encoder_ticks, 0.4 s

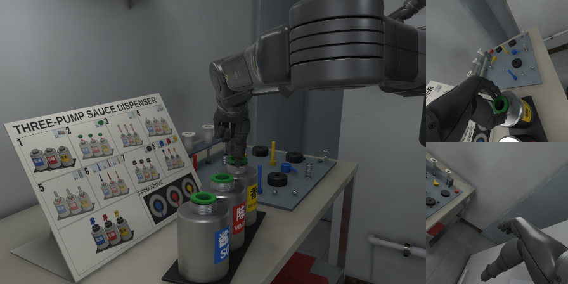R joints -55 145 54 47 138 -65 -31, 629 -316 370, 0 0 -100, 83 56 0, 96, tips 15 -12 123, 21 106 124, 4 106 125, -13 107 122, -28 104 102. L joints 77 121 -87 128 107 -41 -27, 265 439 155, 5 -1 -100, -91 42 -5, 38, tips 15 -19 124, 24 -72 126, 6 -72 125, -10 -42 58, -22 -41 52. Torso joints 328. Base. Camera -482 796 421, 89 -36 -27, -37 -93 0
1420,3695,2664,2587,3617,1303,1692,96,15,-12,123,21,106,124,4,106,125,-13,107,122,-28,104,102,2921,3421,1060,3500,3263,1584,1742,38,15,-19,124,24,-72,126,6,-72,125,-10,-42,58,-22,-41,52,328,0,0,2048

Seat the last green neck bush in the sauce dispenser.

1419,3695,2664,2586,3617,1302,1691,96,15,-12,123,21,106,124,4,106,125,-13,107,122,-28,104,102,2902,3406,1082,3502,3232,1570,1787,23,16,-28,123,23,-68,125,6,-68,125,-11,-42,58,-21,-41,52,328,0,0,2048
